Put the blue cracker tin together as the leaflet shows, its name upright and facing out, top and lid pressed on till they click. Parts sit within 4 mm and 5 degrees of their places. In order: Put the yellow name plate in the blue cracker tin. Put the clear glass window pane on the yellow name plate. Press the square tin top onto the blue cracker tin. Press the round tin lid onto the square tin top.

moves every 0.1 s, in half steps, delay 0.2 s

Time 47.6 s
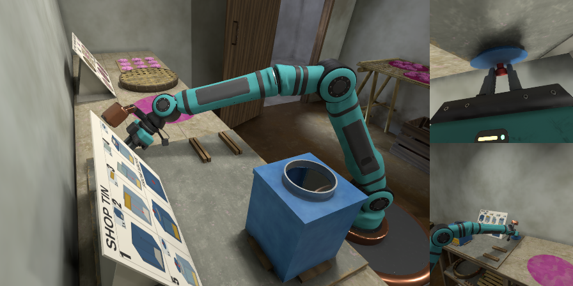C533 R424632426430562463546500411024

R600396489
R612406482
R619412473
R621416465
R622420460
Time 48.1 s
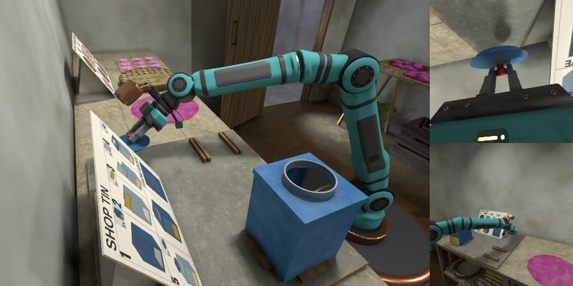C533 R439613425430561464546500411024

R622424453
R621426449
R619428442
R618430436
R617432433
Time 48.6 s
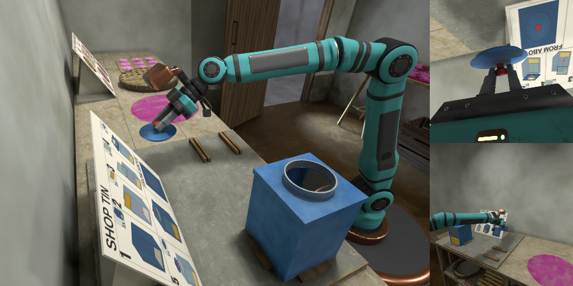C533 R462598418430561464546500411024

R616434429
R615436425
R613440422
R612442418
R613444416
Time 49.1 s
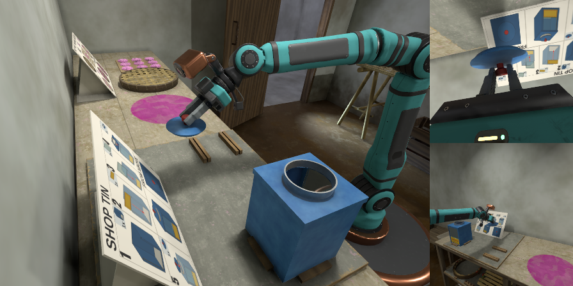C533 R485585405430561464546500411024

R612448413
R610450413
R610454411
R611458409
R611460407
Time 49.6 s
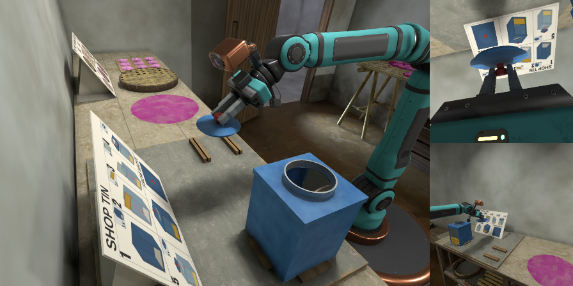C533 R507575388430561464546500411024

R612466405
R612474405
R612482405
R611494407
R608508410
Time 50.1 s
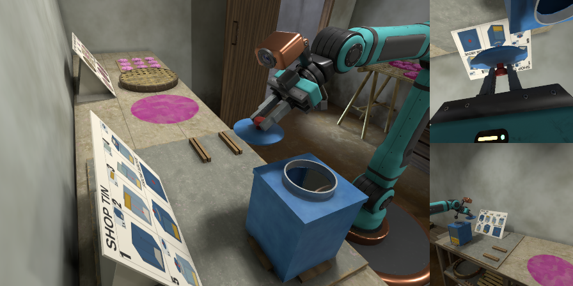C533 R528568370430562464546500411024

R596526424
R578542440
R552550460
R531548477
R517532492
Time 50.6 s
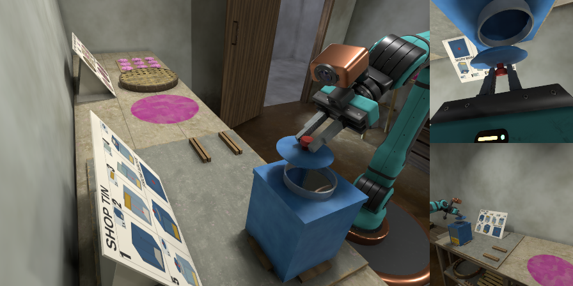C533 R548570354430561464546500411024

hold
R506504502
hold
hold
hold
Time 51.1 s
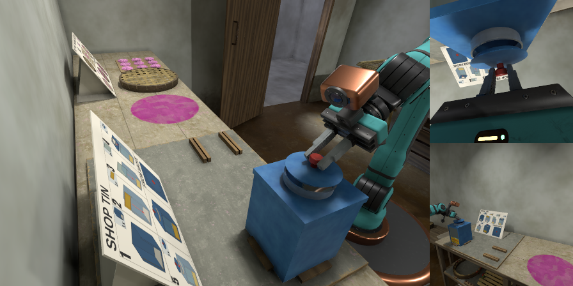C533 R552577351430562463546500411024

R501498502
R499502502499500502500
R499504502
R499508502
R501508502
R501508502
R503508503
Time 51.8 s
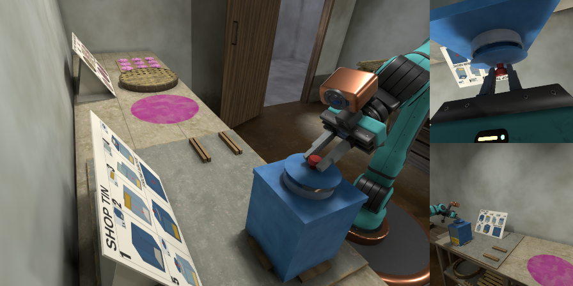C533 R551578351430561463546500411024

R503508503
R503506503
R501504502
hold
hold
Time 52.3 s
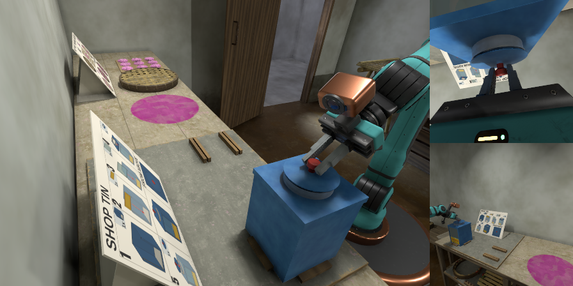C533 R551580351430561463546500411024

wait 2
R504498501
R502502501
R502508501
R500514500
R500518500
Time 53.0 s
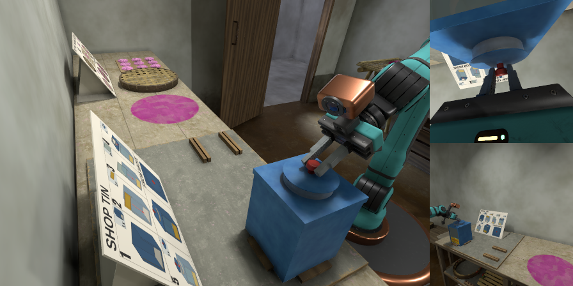C533 R551581351430561463546500411024

R500522500
hold
hold
R500510500
R501500502
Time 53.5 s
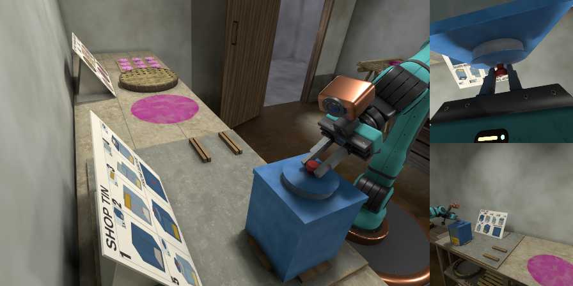C533 R551582351429559462547500411025

R501496502
R501494502
hold
hold
R503494503500500500526
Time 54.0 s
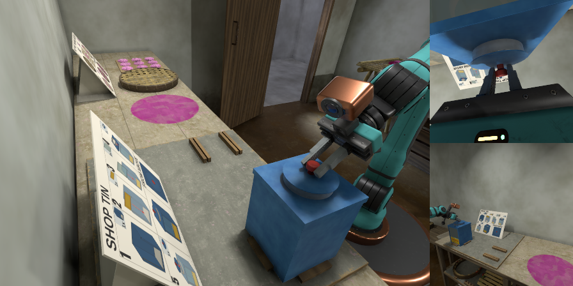C533 R551582351430561463547500411024

hold
hold
R502496501
R504494501499502502525
R514472508
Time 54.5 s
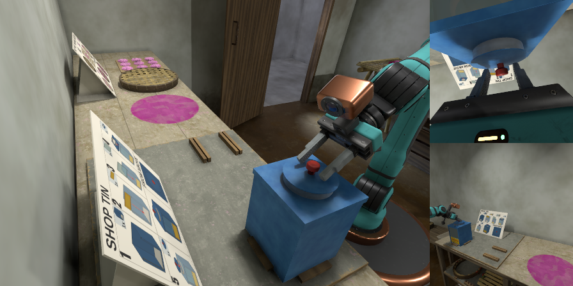C533 R551581351430561463547500411050

R531448516
R549416525500500500500
R564398533
R569394535
R569402537
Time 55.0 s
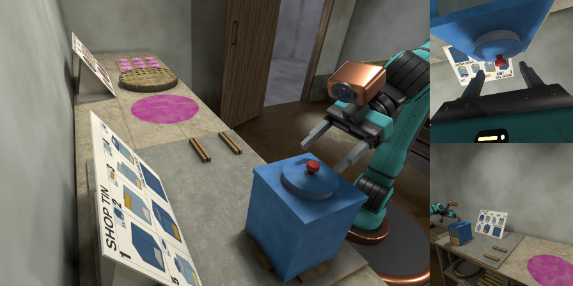C533 R556574353429561464546500411075

R560418530
R547436525
R531460516
R518478509
hold
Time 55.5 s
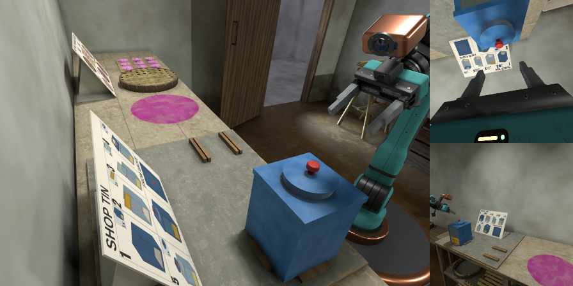C533 R567557359430561463546500411075

hold
hold
R502498501
hold
hold
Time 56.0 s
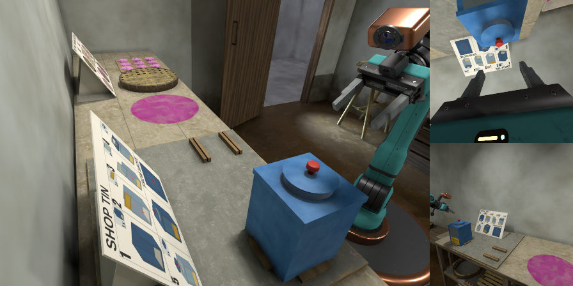C533 R569555360430561464546500411075

hold
hold
hold
hold
hold
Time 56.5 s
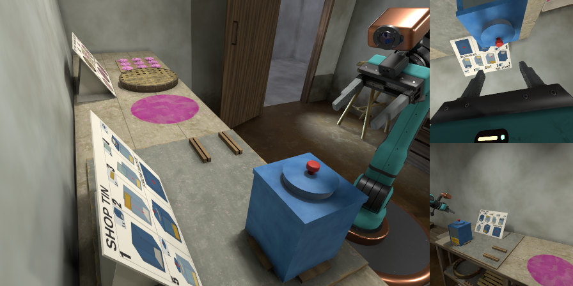C533 R568555360430561464546500411075

done
